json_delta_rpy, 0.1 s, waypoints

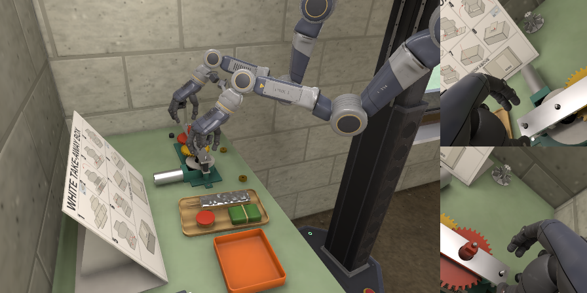R 481 -389 122, 0 0 -100, 99 -11 0, 45, tips 15 17 124, 23 77 125, 6 77 125, -10 41 66, -22 39 60. L 508 -149 123, 0 0 -100, -99 12 0, 45, tips 15 -17 124, 24 -77 125, 6 -77 125, -10 -40 66, -21 -39 60. Base. Camera 820 583 601, -38 -77 -51, -90 44 1

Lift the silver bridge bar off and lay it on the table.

{"right": {"position": {"x": -1.1, "y": 0.5, "z": -2.9}, "rotation": {"roll": -0.1, "pitch": 0.1, "yaw": 0.9}, "thumb": {"thumb_x": 0.1, "thumb_y": 0.2, "thumb_z": 0.0}, "index": {"index_x": 0.0, "index_y": -0.5, "index_z": 0.0}, "middle": {"middle_x": 0.3, "middle_y": -0.4, "middle_z": -0.1}, "ring": {"ring_x": 0.0, "ring_y": 0.0, "ring_z": 0.1}, "little": {"little_x": 0.7, "little_y": 0.1, "little_z": -0.7}}, "left": {"position": {"x": 0.2, "y": 0.0, "z": -2.8}, "rotation": {"roll": -0.3, "pitch": 0.1, "yaw": -0.9}, "thumb": {"thumb_x": 0.1, "thumb_y": 0.1, "thumb_z": 0.0}, "index": {"index_x": 0.0, "index_y": -0.1, "index_z": 0.0}, "middle": {"middle_x": 0.0, "middle_y": -0.1, "middle_z": 0.0}, "ring": {"ring_x": 0.0, "ring_y": 0.0, "ring_z": -0.1}, "little": {"little_x": -0.2, "little_y": -0.4, "little_z": -0.4}}, "base": {"forward": 0.4, "left": 0.0, "turn_left": 0.0}}
